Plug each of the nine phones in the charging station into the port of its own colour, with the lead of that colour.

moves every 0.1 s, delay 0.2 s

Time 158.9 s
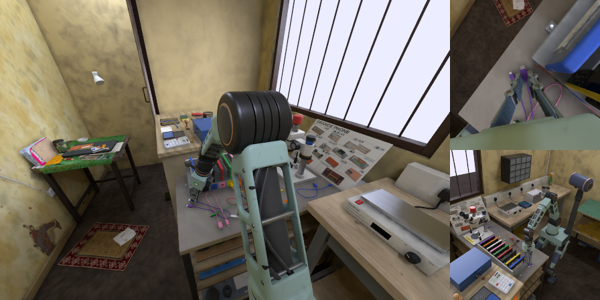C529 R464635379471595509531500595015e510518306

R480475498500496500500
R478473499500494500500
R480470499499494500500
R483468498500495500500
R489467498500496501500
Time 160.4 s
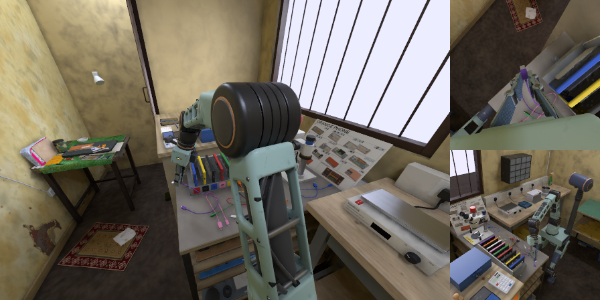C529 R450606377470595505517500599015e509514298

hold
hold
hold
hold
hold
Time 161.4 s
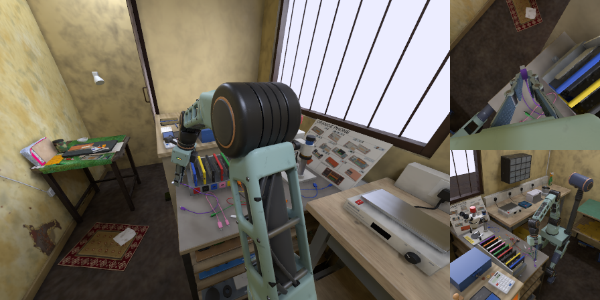C529 R451606377470595505517500599015e509514298

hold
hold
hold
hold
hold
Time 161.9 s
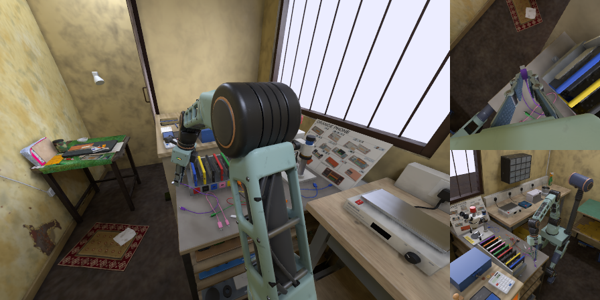C529 R451606377470595505517500599015e509514298

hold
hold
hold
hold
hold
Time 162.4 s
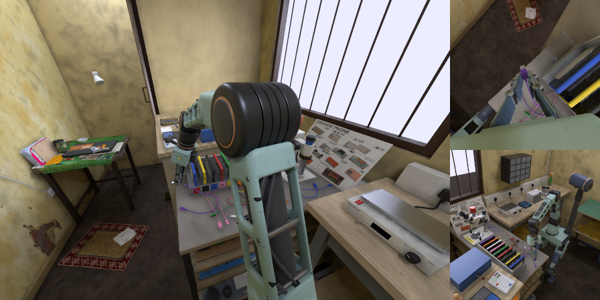C529 R451606377470595505517500599015e509514298

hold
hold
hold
Re494500497
Re489500495
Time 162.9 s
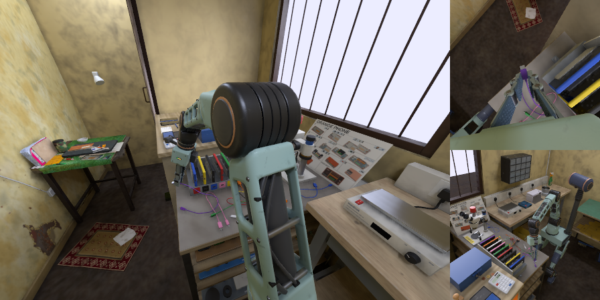C529 R451606377470595505517500599015e509514298

Re488500494
Re489500495
Re489501495
Re488501495
R503499499
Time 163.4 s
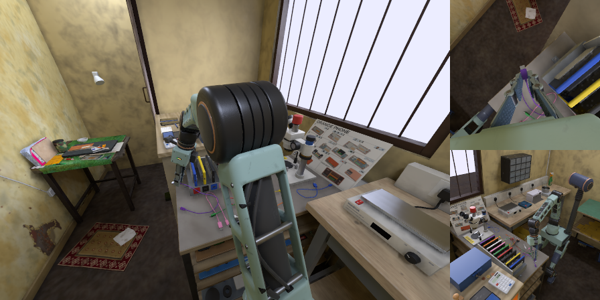C529 R450606377470595505517500599015e503515296

R508497500500500499500
R516493500500501498500
R525488500499501498500
R536484499499501498500
R546479500499501497500
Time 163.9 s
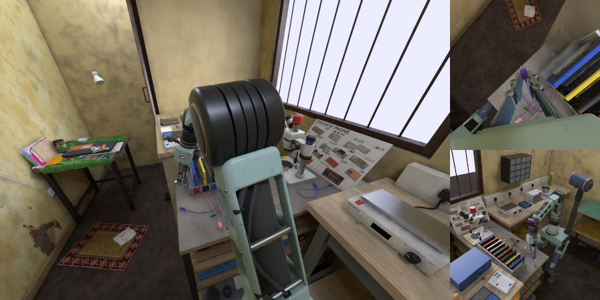C529 R457603377472596505518500598015e504513293

R551474499499502496500
R552469499501503496500
R549466499503504497500
R545461499505505498500
R541455500507505498500
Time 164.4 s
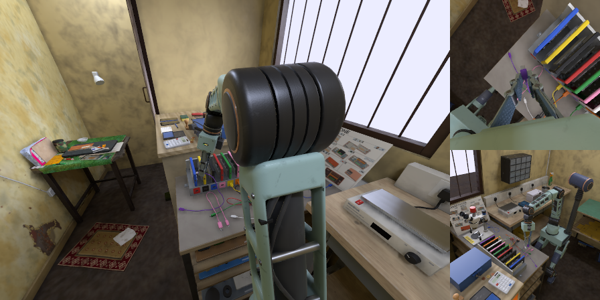C529 R483588376477597508523497597015e514509285

R536451500509505499500
R531448500511506500500
R529445500512507500500
R528444500513508500500
R528446502513509500500
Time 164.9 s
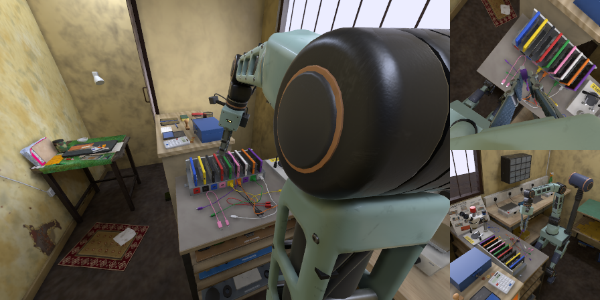C529 R503561376479594528533480592015e524506270

R529446503514510500500
R530449504514511500500e516502480
R530455504513511499500e517502484
R527465504510510499500
R522474504508509500500
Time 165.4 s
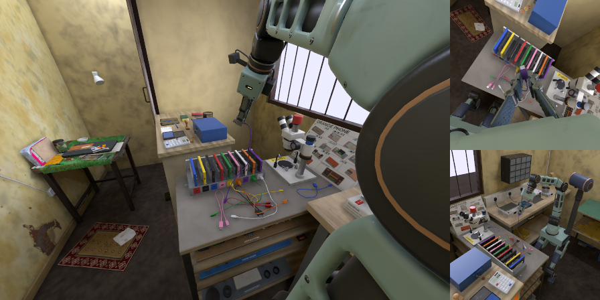C529 R519533377487584553549459576015e532507259

R516483503506507500500
R510490502504504500500
hold
hold
hold
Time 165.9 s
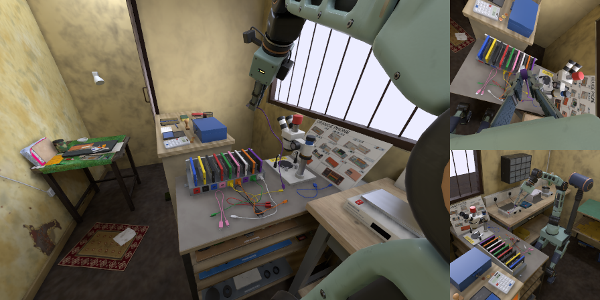C529 R527525378494578562557452566015e534507256

hold
hold
hold
hold
hold
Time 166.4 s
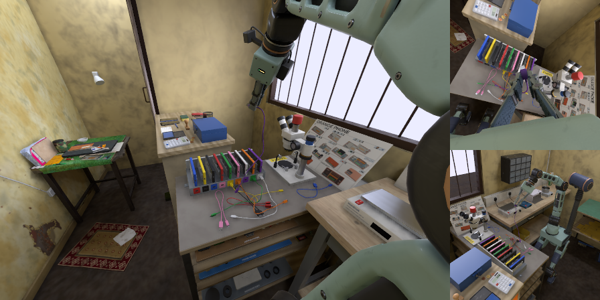C529 R527525378494578562557452566015e534507256

hold
hold
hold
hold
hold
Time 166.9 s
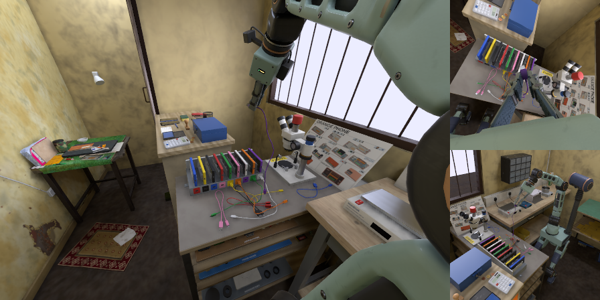C529 R527525378494578562557452567015e534507256

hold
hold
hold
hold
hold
